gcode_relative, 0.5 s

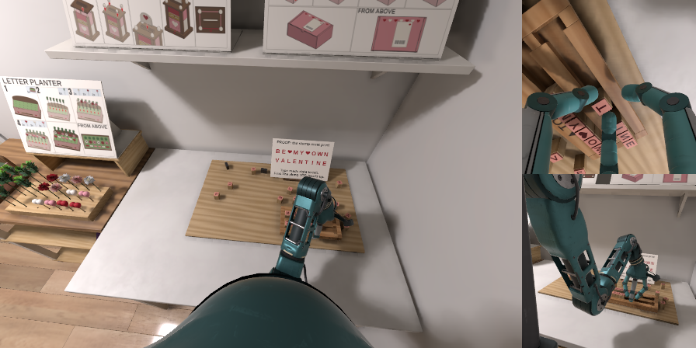R 434 -145 56, -11 7 -99, -49 86 12, 32, tips 0 -24 152, 22 13 153, -20 12 152. Base. Camera 107 7 725, 64 6 -76, 9 -100 0

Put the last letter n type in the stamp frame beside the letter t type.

G91 G1 X31.9 Y24.8 Z29.7 A-0.5 B-1.6 C9.3 S32.3
